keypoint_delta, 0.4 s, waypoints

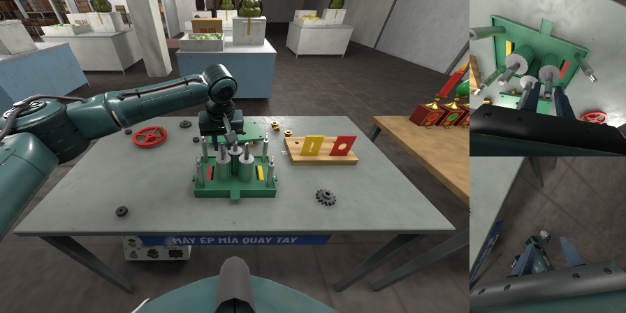R 446 331 84, -1 100 -1, 76 0 -65, 50. L -37 336 433, -2 97 25, -100 0 -9, 28. Base. Head 0 41. Camera 1307, 0 66 75, 100 0 0

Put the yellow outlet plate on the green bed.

R500500500 L500472500484500499516500502 B500500500 E501500
